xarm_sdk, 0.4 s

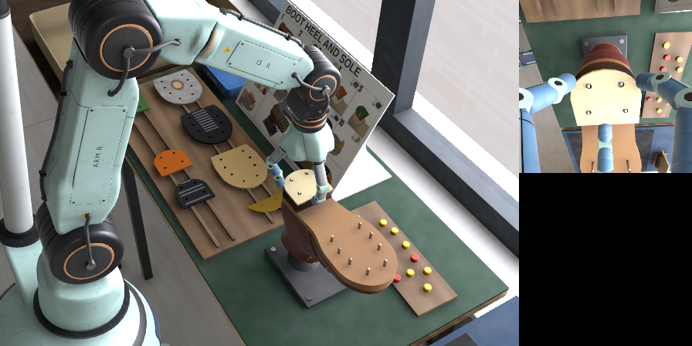R 387 -31 1027, 1 0 -100, 83 -56 1, 73, tips 0 -44 146, 39 22 147, -39 22 147. Base. Camera -129 -738 1947, 35 60 -72, 86 -50 1
arm.set_servo_cartesian([386.5, -30.7, 1026.8, 179.7, -0.1, 56.2])
arm.set_gripper_position(437)
arm.move_thumb(0.0, -44.1, 146.5)
arm.move_index(39.1, 22.4, 146.7)
arm.move_middle(-38.8, 21.7, 146.6)
base.move(0.0, 0.0, 0.0)

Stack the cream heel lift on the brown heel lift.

arm.set_servo_cartesian([386.4, -30.6, 1012.8, 179.7, -0.1, 56.2])
arm.set_gripper_position(348)
arm.move_thumb(0.0, -42.1, 146.5)
arm.move_index(36.2, 20.3, 146.7)
arm.move_middle(-35.6, 20.0, 146.6)
base.move(-0.1, 0.0, 0.0)
